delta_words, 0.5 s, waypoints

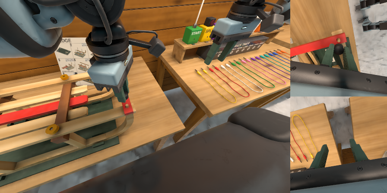R 261 200 333, 0 100 0, -94 0 -34, 54. L -62 218 179, 0 100 1, -17 1 -99, 23. Base. Head -20 52. Camera 512, 0 79 62, 100 0 0

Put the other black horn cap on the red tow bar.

R right 1 tipaway 0 L left 3 down 27 tipnear 1 close 22
